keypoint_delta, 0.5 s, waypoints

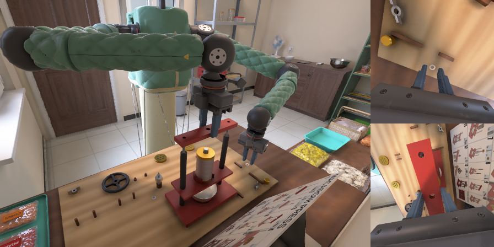R 75 276 467, 0 100 0, 57 0 -82, 40. L 296 534 643, 0 100 0, -72 0 70, 26. Base. Camera 571, 1 49 87, 100 -3 0

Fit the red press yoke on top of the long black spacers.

R500511500507501493494501509 L500500500 B500500500
